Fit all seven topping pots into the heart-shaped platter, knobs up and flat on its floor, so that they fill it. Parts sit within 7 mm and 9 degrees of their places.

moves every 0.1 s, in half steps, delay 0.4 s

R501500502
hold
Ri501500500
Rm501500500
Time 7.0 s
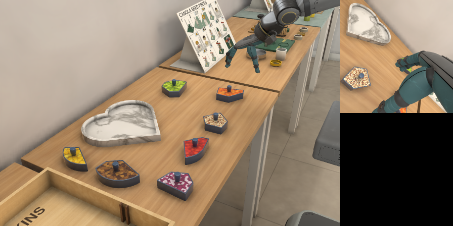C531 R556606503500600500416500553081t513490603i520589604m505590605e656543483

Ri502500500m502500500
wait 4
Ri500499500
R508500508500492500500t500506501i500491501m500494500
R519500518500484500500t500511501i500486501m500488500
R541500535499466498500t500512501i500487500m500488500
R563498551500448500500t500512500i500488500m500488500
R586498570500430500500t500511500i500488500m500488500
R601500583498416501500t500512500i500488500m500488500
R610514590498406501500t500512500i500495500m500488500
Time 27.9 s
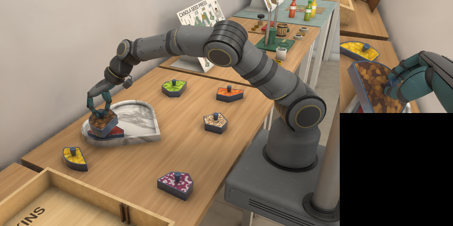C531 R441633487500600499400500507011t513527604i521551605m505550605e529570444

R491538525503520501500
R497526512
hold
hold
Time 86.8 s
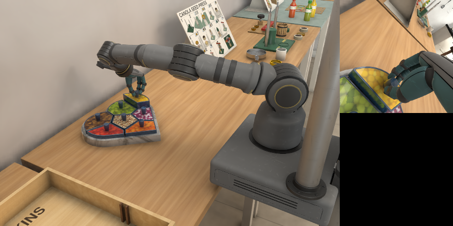C531 R466644534502600500570499572011t514527604i520551605m506551605e509586464

R500514500
R500514500
R500514500
R501514502
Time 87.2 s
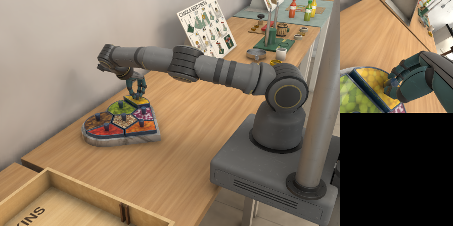C531 R466646534502600500570499572011t514527604i520551605m506551605e509587464

R501512502
hold
hold
hold
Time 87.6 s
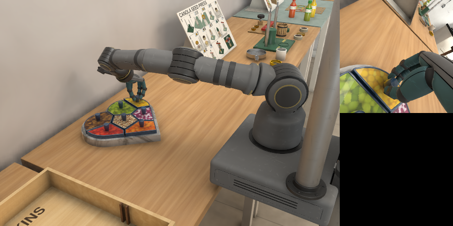C531 R466649534502600500570499572011t514527604i520551605m506551605e509588464

hold
R500500500t500505498i500497499m500498499
R500496500t500499500i500499500m500499500
R500490500i500501500m500501500
R500480500t500499500i500502500m500502500
R501460502501500502500t500498500i500503500m500503500
R502438499t500501500i499500500m500499500
R500412489t500495500i500505500m500505500e504462483
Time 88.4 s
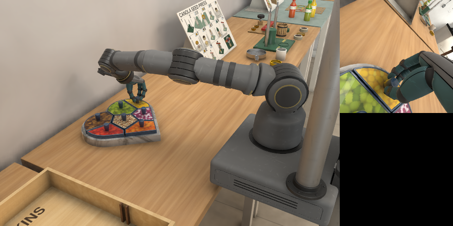C531 R466649534502600500570499572012t513526604i521551605m506551605e509588464

R499394477t500497500i500503500m500503500
R495388459t500491500i500508500m500509500
R493392444t500491500i500509500m500510500
R494410441
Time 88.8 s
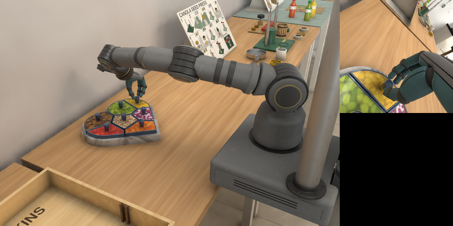C531 R466645534501600500570499572016t513525604i520554605m506553605e509586464

R497430447
R498456464
hold
hold
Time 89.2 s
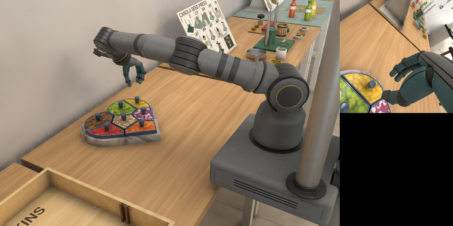C531 R465628528500600500570500572032t513517604i520561605m506561605e510578459

hold
hold
hold
hold
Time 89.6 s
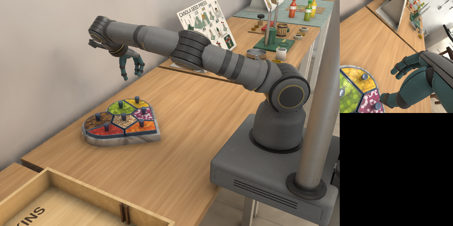C531 R465619521501600500570500572039t513514604i520565605m506566605e512574455

hold
hold
R501498502501500502500
hold
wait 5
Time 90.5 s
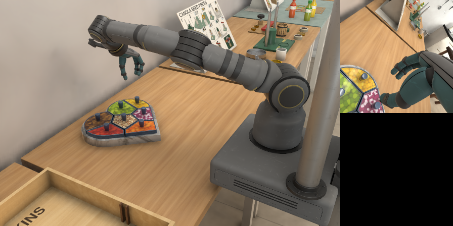C531 R465619521500600500570500572040t513514604i520565605m506566605e512573454

hold
hold
hold
hold
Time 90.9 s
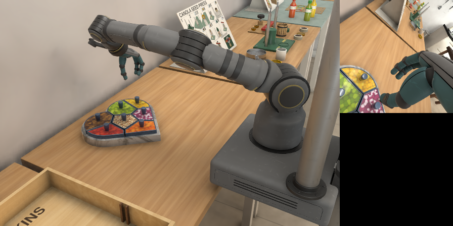C531 R465619521500600500570500572040t513514604i520565605m506566605e512573454

hold
hold
hold
hold
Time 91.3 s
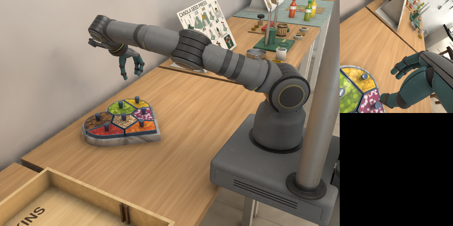C531 R465619521500600500570500572040t513514604i520565605m506566605e512573454

done
